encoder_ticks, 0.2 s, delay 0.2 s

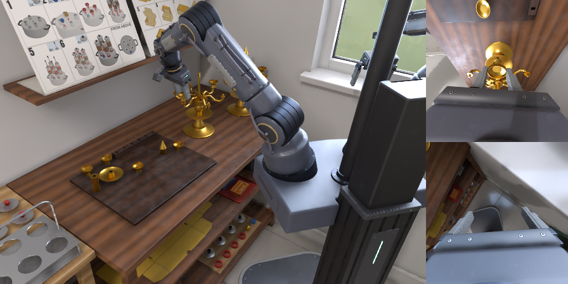R joints -9 -17 -5 130 -30 56 26, 307 -271 304, 25 -5 -97, -17 -99 0, 110. L joints 33 33 12 78 -7 59 -81, 529 387 215, 18 -28 -94, 85 52 0, 41. Torso joints 540. Base. Camera -704 604 799, 81 -23 -54, -25 -97 3
1942,1857,1987,3531,1705,2683,2347,110,2426,2421,2190,2941,1973,2715,1131,41,540,0,0,2048

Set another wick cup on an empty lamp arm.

1942,1857,1987,3532,1705,2683,2347,110,2430,2431,2189,2947,1971,2699,1126,31,540,0,0,2048
